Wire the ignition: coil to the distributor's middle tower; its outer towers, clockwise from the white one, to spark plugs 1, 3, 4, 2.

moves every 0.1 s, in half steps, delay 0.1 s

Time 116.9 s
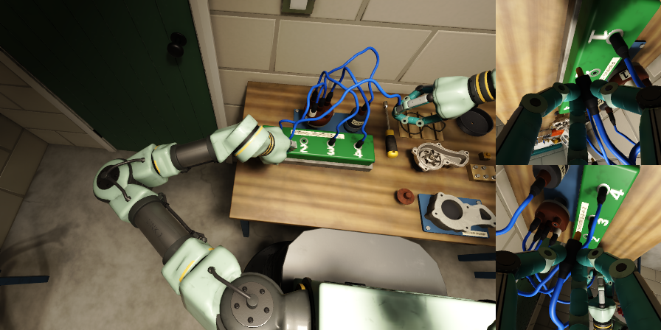C568 R590636343445580524457498410006t500477644i506502647m497503646e671610283 L524661328549580534442502581007t500523644i507498647m497497646e430630289

R437540555512512534500 L541522522512476466500
R424552557511512531500 L547524529510478470500
R416566554507510523500t500528485i460479458m536478460 L552526534508484477500
R414574549506506515500t500531481i458477450m539476452 L553524537504490487500
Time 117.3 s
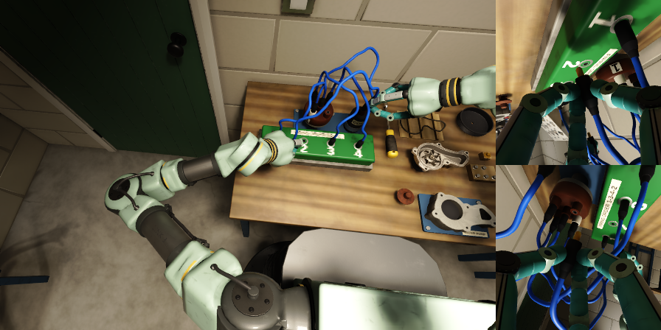C568 R577645353433567532452494413006t500477644i506502647m497503646e664623287 L532665334558568545432510573007t500523644i507498647m497497646e433642287

R419574540t500535477i456476443m541475445 L549522536
R428566533t500531481i458477451m539476453 L544518532
R444552523t500534477i456476443m541475445 L536512525
R461536516t500530482i458477452m538477454 L526508517
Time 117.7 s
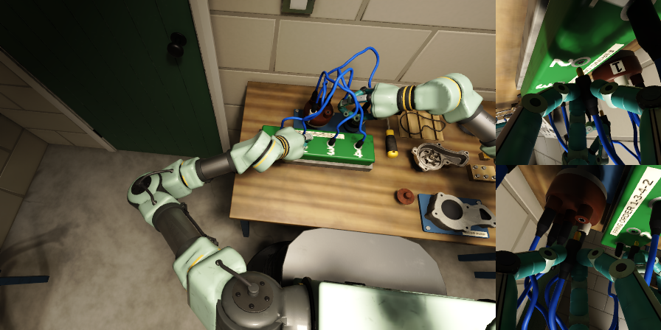C568 R564657361432565534451494413006t500478644i506502647m497503646e654632292 L540669340559566547431511572007t500523644i507498647m497497646e441648291

R478520507t500526486i462480461m534479463
L508500503
hold
hold
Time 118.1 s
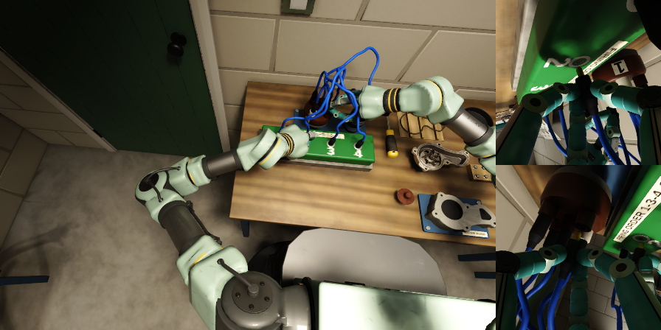C568 R561660362432565534451494413006t500478644i506502647m497503646e651634294 L542670341559566547431511572007t500523644i507498647m497497646e443649293

hold
R499502496 L499502497504504501500
R497506495 L498508499507508504500
R497508495 L498512499507506504500
R497508495 L501510498
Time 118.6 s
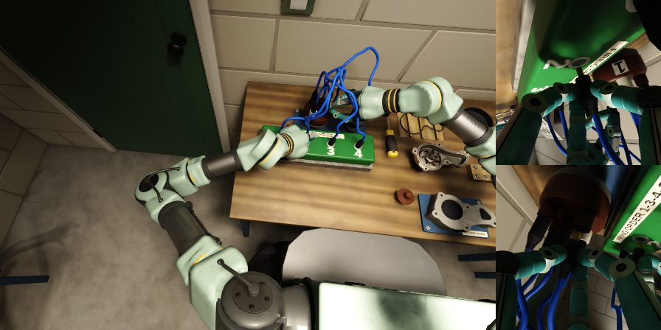C568 R561661362432565534451494413006t500478644i506502647m497503646e651634293 L542671341559566547433508574007t500523644i507498647m497497646e443649292

R499510497500500500500 L501510498
R501512498 L501512496
R501514498 L501514498t500472484i460521458m537522459
R501516496t500529483i459478454m538477456 L501516498
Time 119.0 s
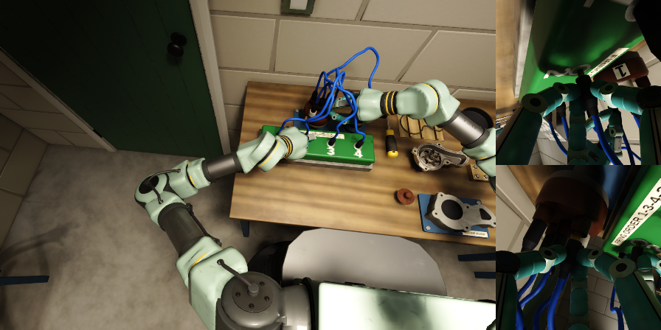C568 R560662362432565534451494413006t500478644i506502647m497503646e650635293 L542673341559565548433506574007t500523644i506498647m497497646e442650291

R501516498t500533479i457476447m540476449 Lt500468481i458523451m539524452
Rt500536476i455476440m542474442 Lt500465477i456524443m542525444
Lt500464476i455524440m542526441
hold
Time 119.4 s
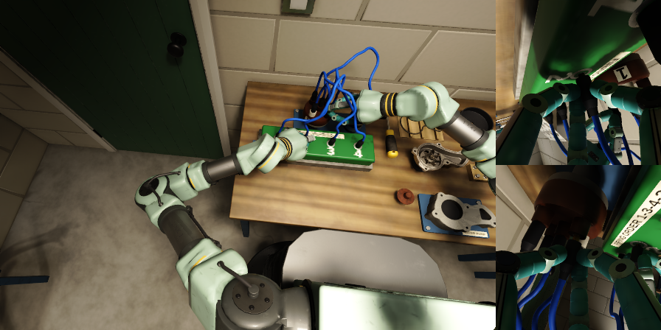C568 R561663361432565535451495413005t500478643i506502647m497503646e650636293 L542673341559565548433506574006t500522643i506498647m497497646e442651290

hold
hold
R501516498 L501514498
R501524498 L501522498
R501530498 L501528498
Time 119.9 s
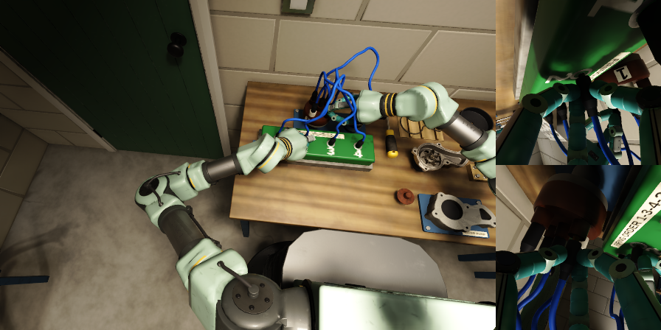C568 R561663361432564535451495413005t500478643i506502647m497503646e650636293 L542674341559564548433506574006t500522643i506498647m497497646e442651290

R501536498m542474442 L501534498
R500542500 L503540499
R500546500 L503542499
R500546500t500534477 L501538498m543526440
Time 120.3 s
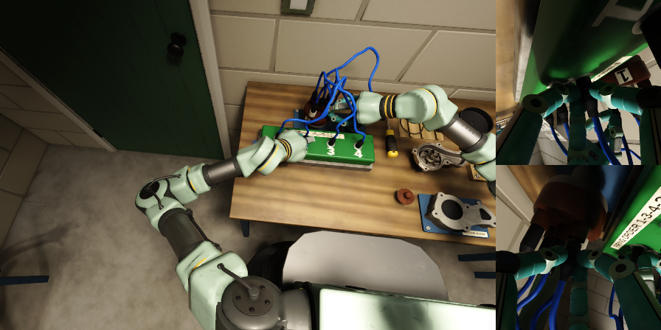C568 R561664361431563536451496413005t500479642i505503647m496504646e650638292 L542675342560563549434505575005t500521643i505498647m496497647e443653289

R500540500m543474441 L503536499m544526440
R501526498492500497500i457475441 L503524499i457525441
R499514497 L503514499490500503500
R499508497 L503506499
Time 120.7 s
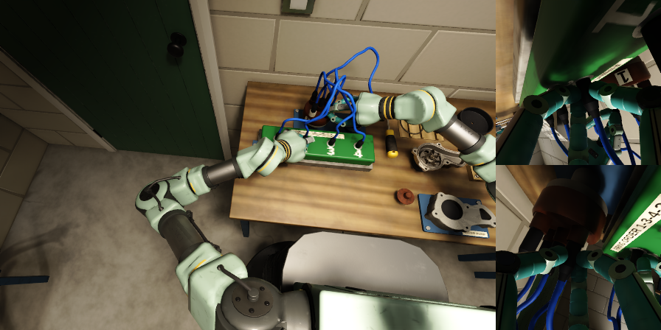C568 R561665362431564535451496413005t500479642i504503647m496503646e650638292 L542675342560563549434505575005t500521643i504497646m495497647e443653289

R499502497 L503500497
R499502497
hold
Ri456475440 L501502496
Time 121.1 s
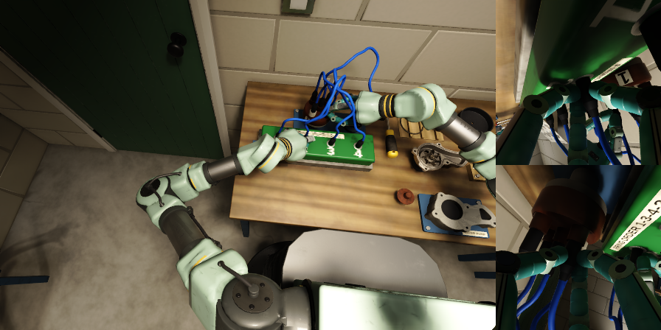C568 R561665362432565534451494413005t500479642i505503647m496504646e650637293 L542675342559565547434506574005t500521643i504498647m496497647e443652290

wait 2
R501500498 L501498496
R501496498 L501494496
R501494498 L501492496
R501492498 L501490496t500467479i458524444m543526443
